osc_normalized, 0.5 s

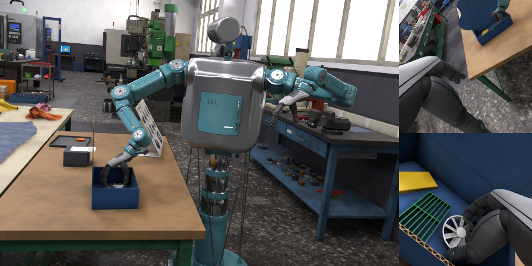R 483 -346 22, 16 7 -98, 54 -84 3, 61, tips 15 9 124, 21 85 125, 4 85 125. L 384 300 343, 0 0 -100, -64 77 0, 96, tips 15 12 123, 21 -104 125, 4 -106 125. Base. Camera 1884 281 577, -96 -20 -20, -22 97 9

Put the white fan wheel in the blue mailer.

[-0.002, 0.002, -0.014, 0.000, 0.000, 0.000, -0.23, -0.011, -0.116, 0.012, 0.004, 0.077, 0.007, -0.002, 0.045, 0.005, 0.000, 0.000, 0.000, 0.000, 0.000, 0.000, -1.00, 0.000, 0.000, 0.000, 0.000, 0.000, 0.000, 0.000, 0.000, 0.000, 0.000, 0.000, 0.000]
